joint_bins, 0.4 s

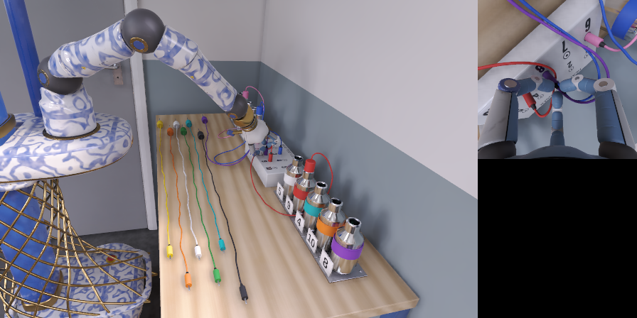R joints 42 60 40 93 11 8 -67, 695 -43 88, 59 34 -73, 64 35 68, 11, tips 0 -14 132, 12 6 132, -11 7 132. Torso joints 556. Base. Camera 320 -973 559, 25 85 -47, 97 -25 6

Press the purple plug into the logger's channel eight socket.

128 127 128 129 128 128 128 35 128 126 128 129 129 128 126 129 129 128 128 128 128
